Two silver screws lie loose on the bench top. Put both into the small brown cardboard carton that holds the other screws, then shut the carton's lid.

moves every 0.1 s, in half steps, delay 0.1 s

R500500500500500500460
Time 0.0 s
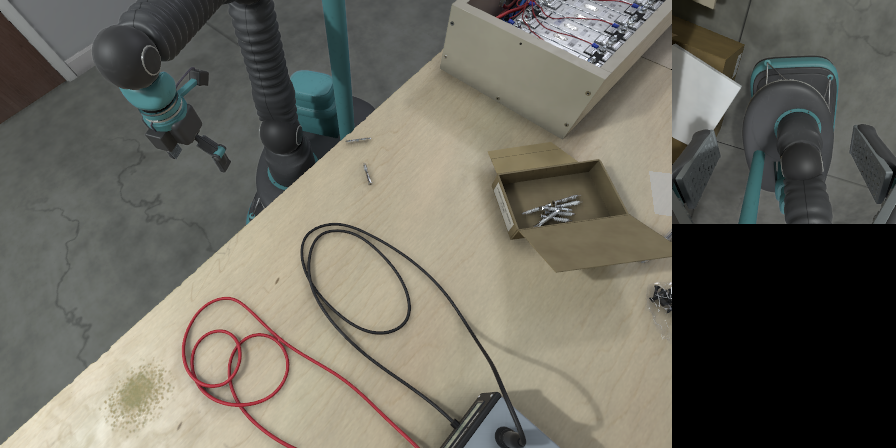C565 R422640352500600500406500534096e442610442

R508492501500504500460
R520478504502510502460
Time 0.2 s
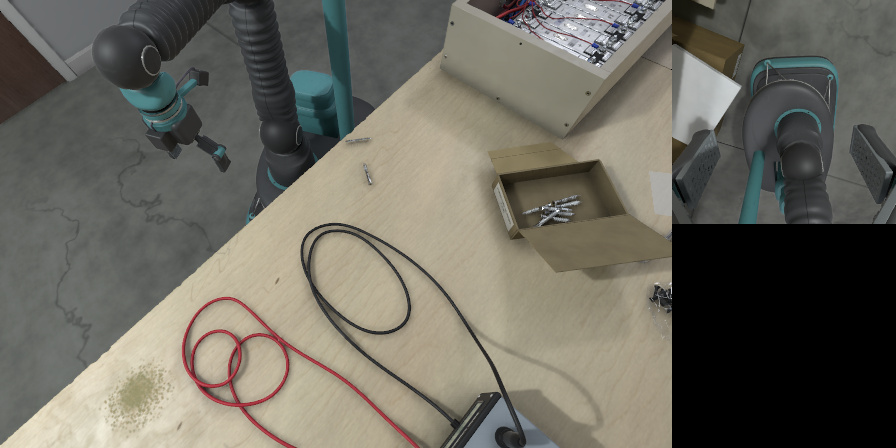C565 R422640352500600500406500535096e442610442

R537466507501520504500
R555460508502528502460
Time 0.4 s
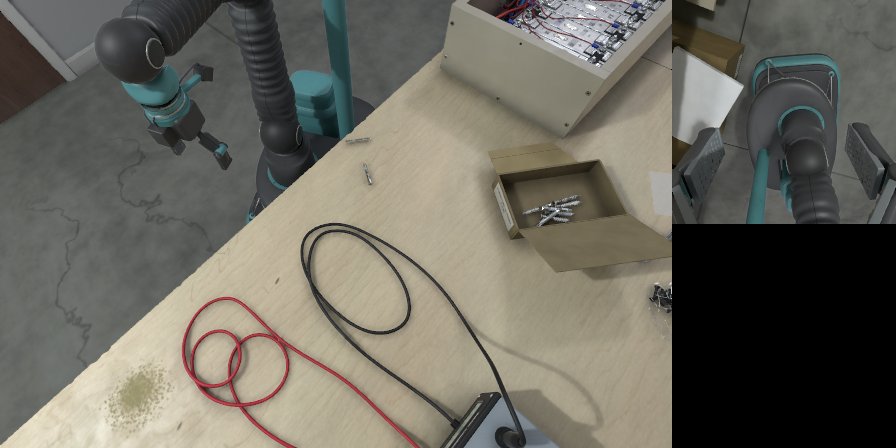C565 R426636353498600501409498542075e441610442

R571462511502532502460
R579470512500534500479
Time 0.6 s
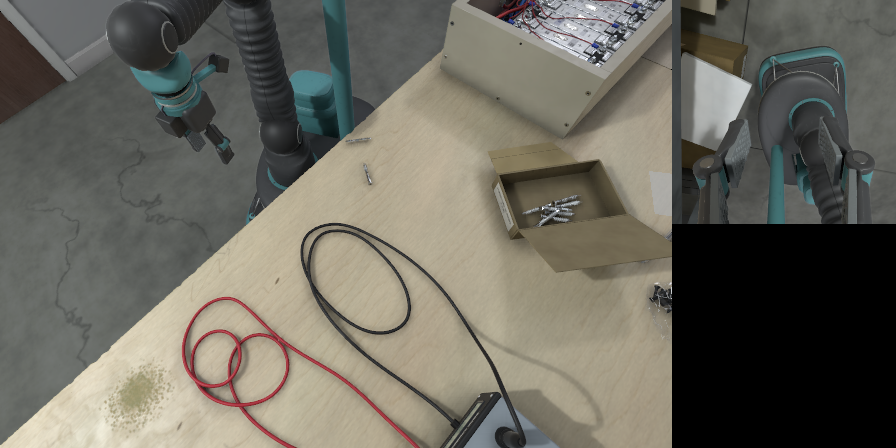C565 R433632354497600501415497552035e439610442

R585480515500534498500
R589486516500536498500
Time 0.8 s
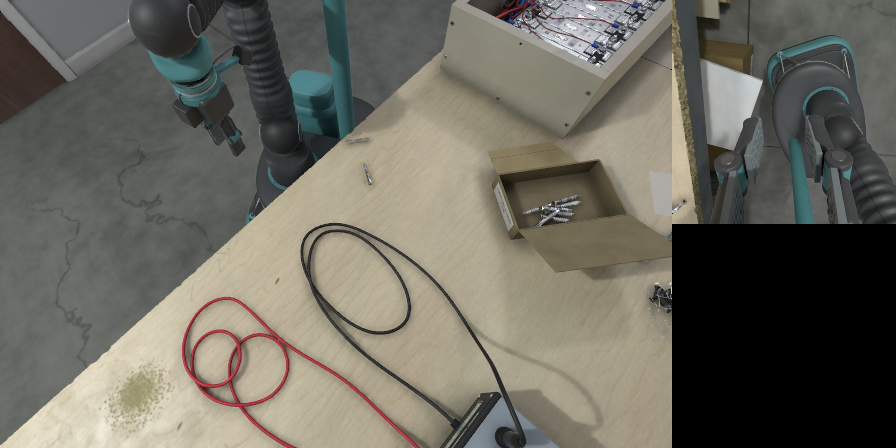C565 R442629356497600501422497563034e437610443

R593494515500536498500
R592498517501536496500
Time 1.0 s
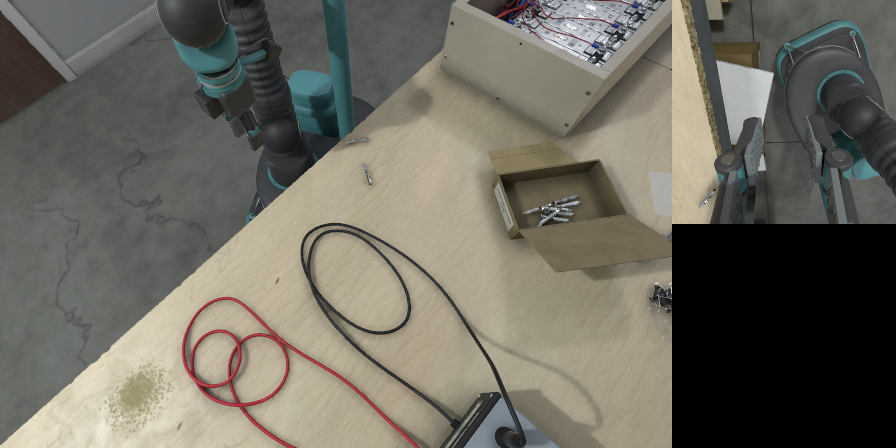C565 R452628357497600502431497573034e435610442

R592500517501536496500
R593502515501536496500
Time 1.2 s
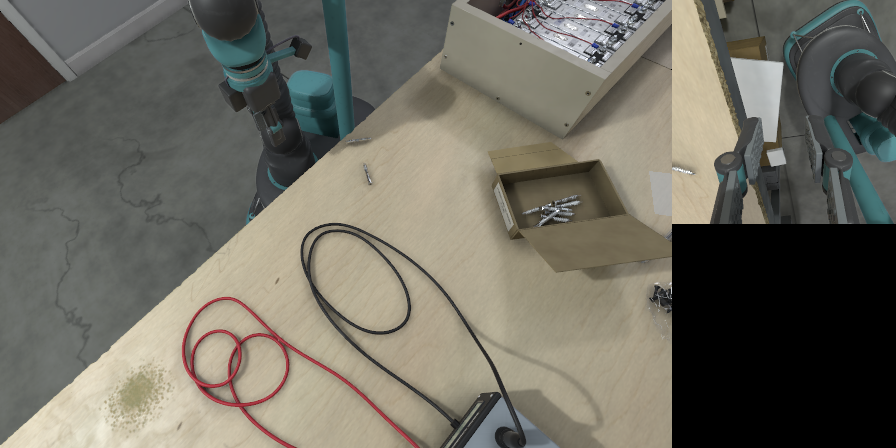C565 R462628359498600502442497581034e434610441

R593506515500536498500
R591512516500536498500
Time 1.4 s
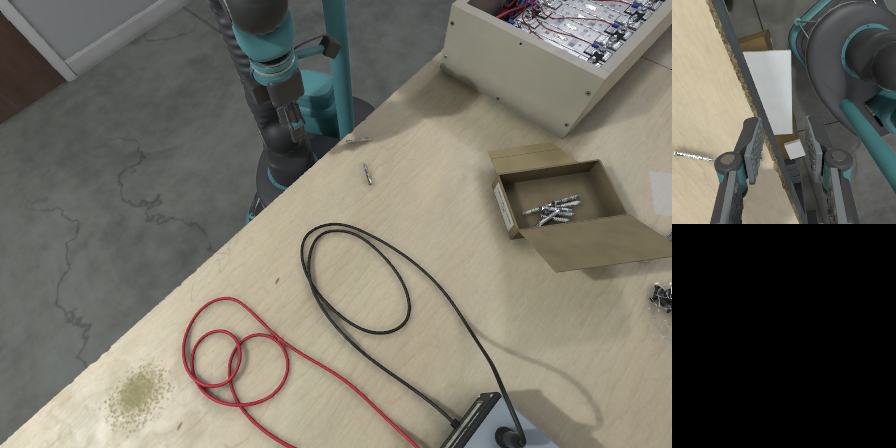C565 R472629361499600502453498588034e433610438

R587518516501534496500
R585526513499534496500
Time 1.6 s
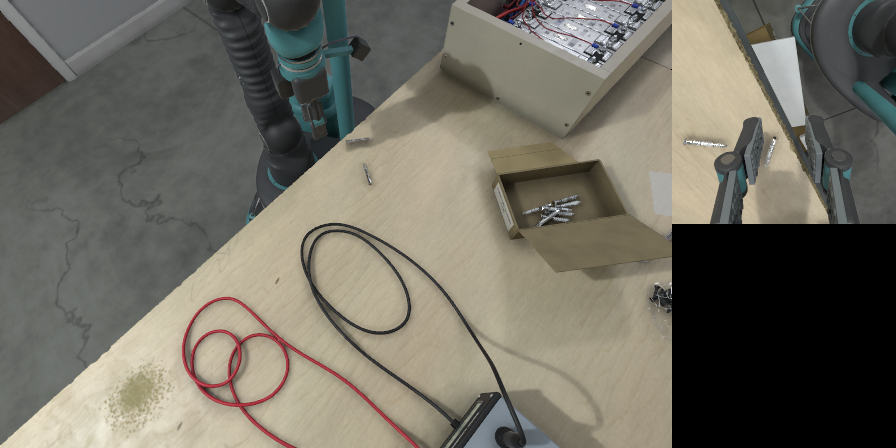C565 R482630362499600502465498594034e433609436

R575532512498532498500
R561536509498528500500
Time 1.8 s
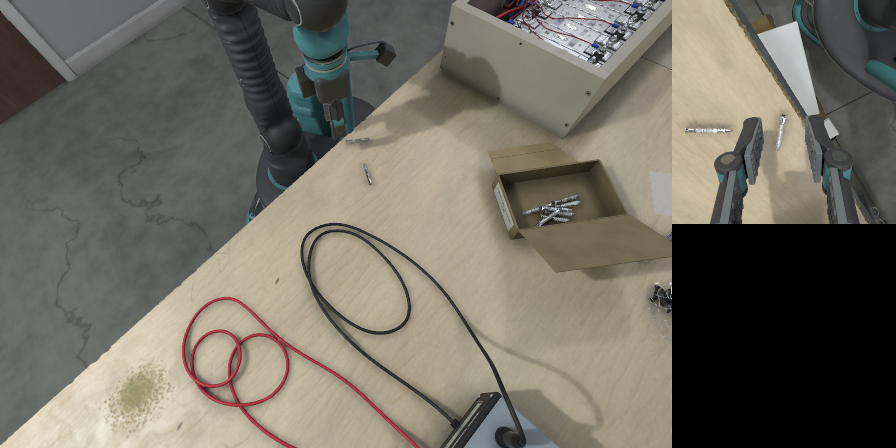C565 R490634364500600501476499597034e433609434

R544534506498522500500
R530530505498514498500
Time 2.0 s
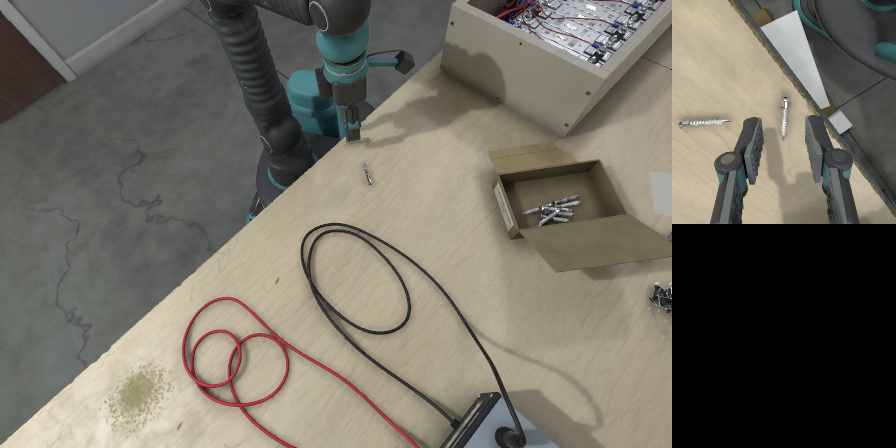C565 R495638364499600500485500599034e434609432

R516518503500508498500
hold
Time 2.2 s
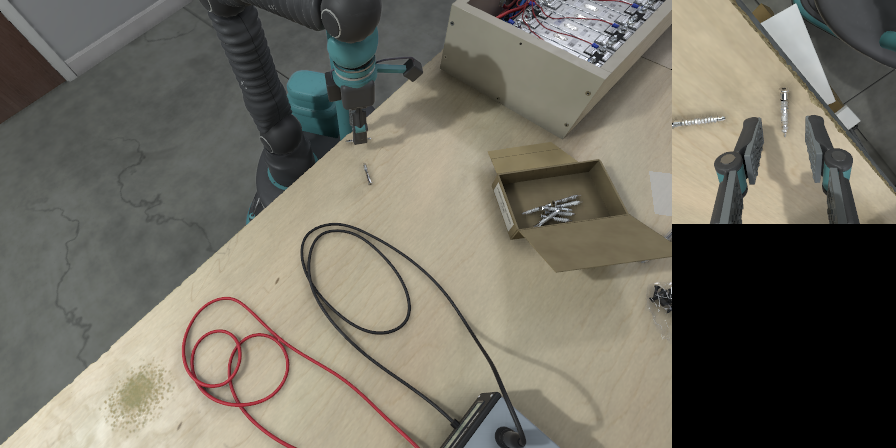C565 R497640365500600500488500599034e434609432

hold
hold
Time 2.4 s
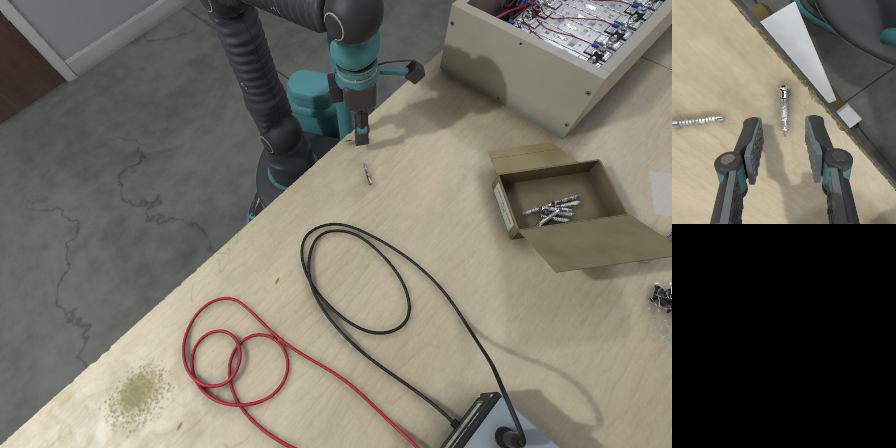C565 R497640365500600500488500599034e434609432

hold
R498504500
R496506501500502500500
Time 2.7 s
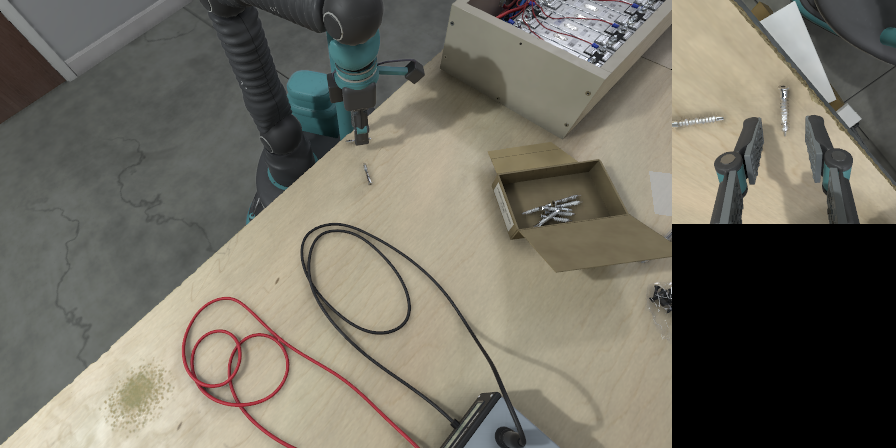C565 R497640365500600500488500599034e434609432

R494508501
R494508501
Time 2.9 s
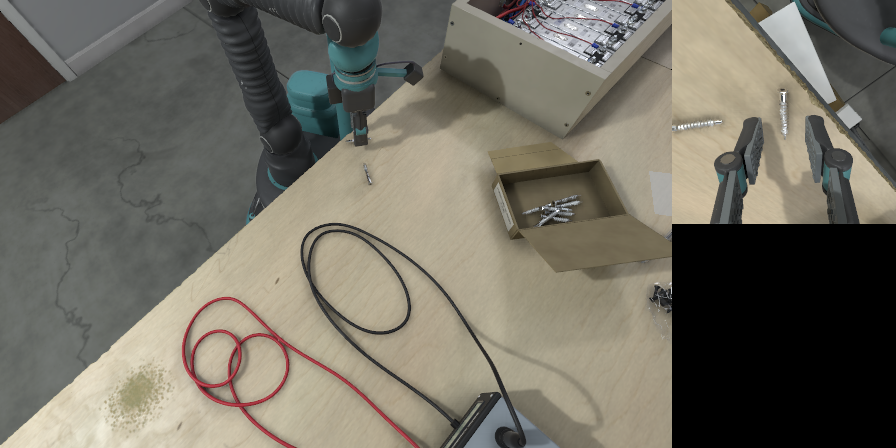C565 R496641365500600500489500599034e433609433

R494510499
R496510499
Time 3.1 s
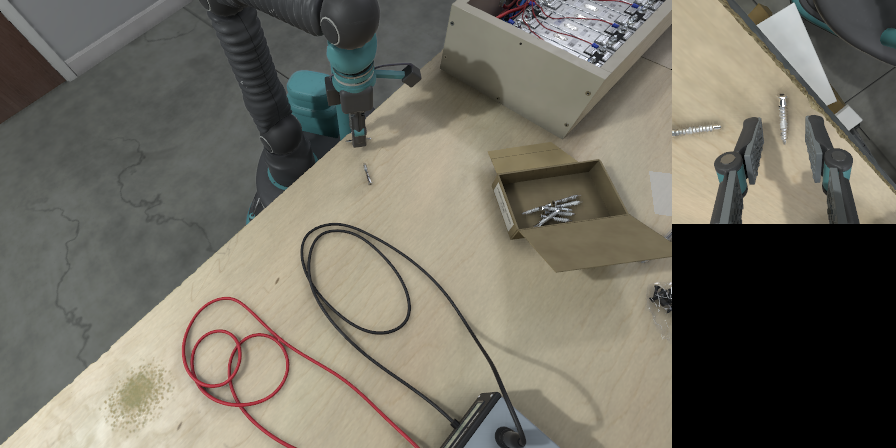C565 R496642365500600500489500599034e433609433

R496510501
R498510502500502500500
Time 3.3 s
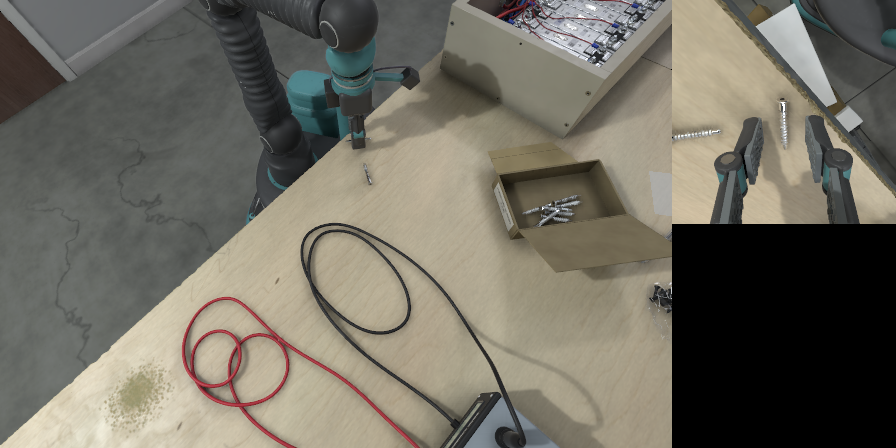C565 R495643365500600500489500599034e433609433

R498510500
R500510500
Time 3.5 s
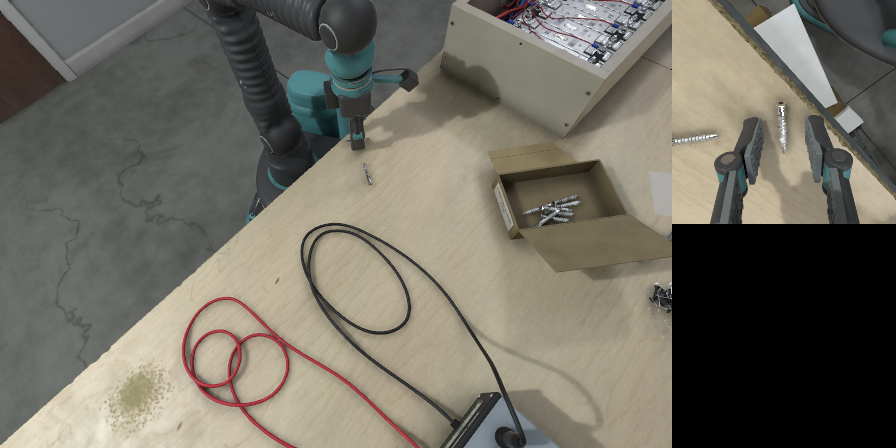C565 R495644365500600501490499600034e432609434

R500510500
R500510500
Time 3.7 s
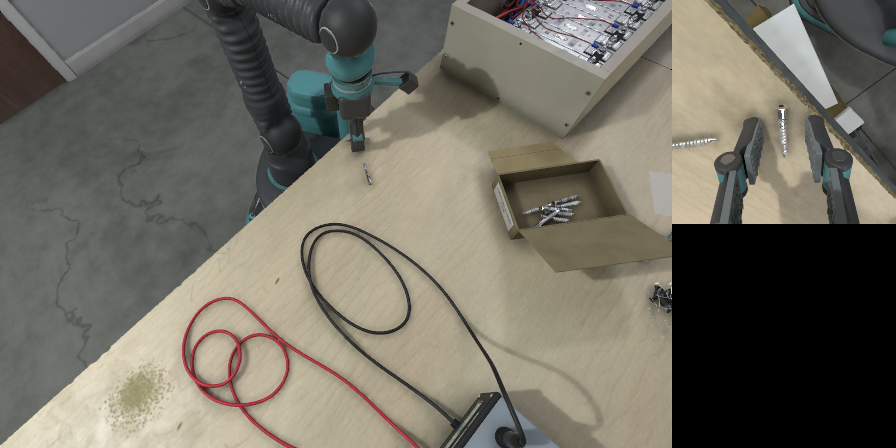C565 R495646365500600500490500600034e432609434

R500510500
R500500500
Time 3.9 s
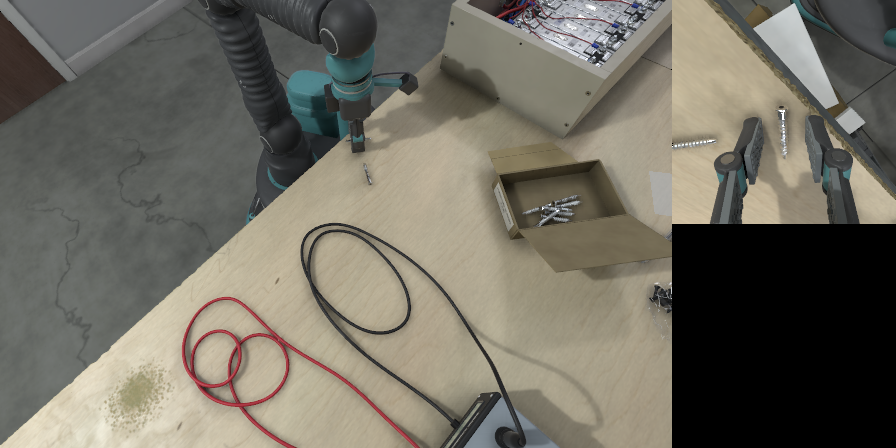C565 R495646365500600500490500600034e432609434

hold
hold
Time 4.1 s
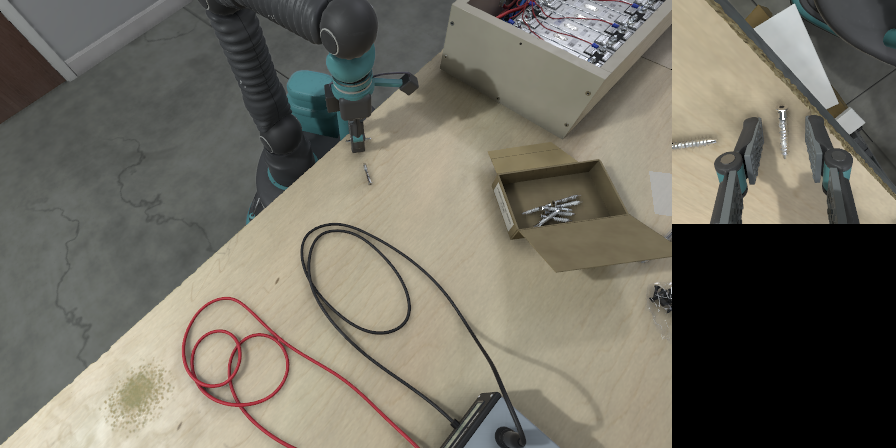C565 R495646365500600500490500600034e432609434

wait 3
R500500500500500500466
hold
hold
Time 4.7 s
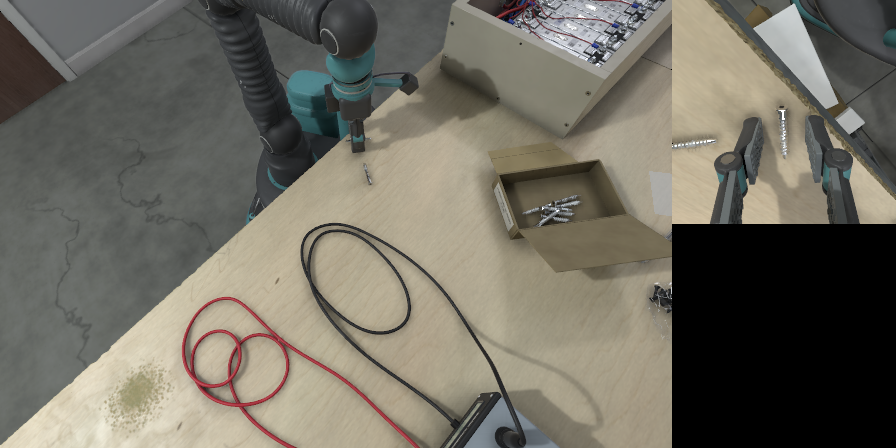C565 R495646365500600500490500600034e432609434

hold
hold
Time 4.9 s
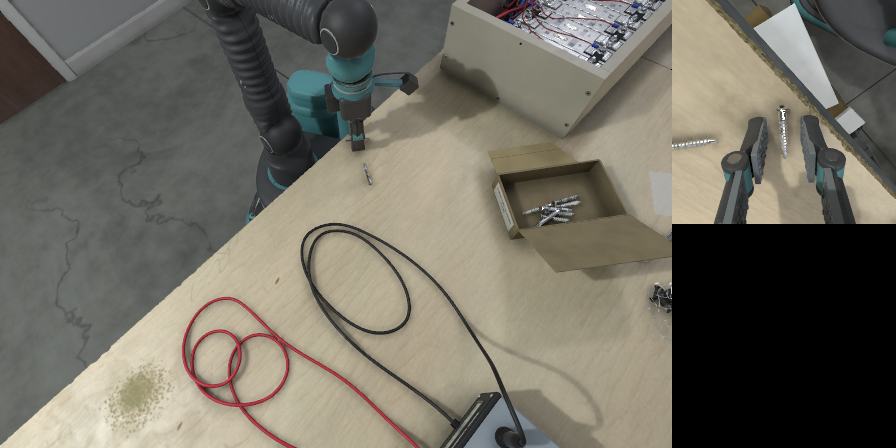C565 R495646365500600500490500600009e432609434

hold
hold
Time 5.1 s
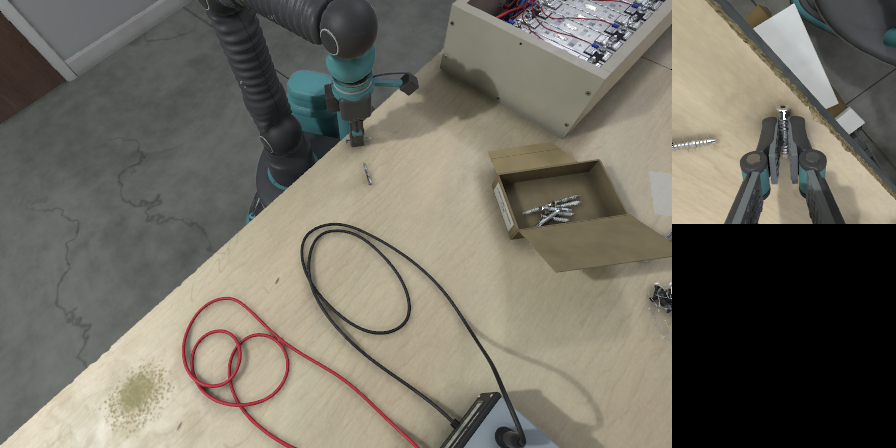C565 R495646365500600500490500600005e432609434

hold
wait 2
R509482496498492502500
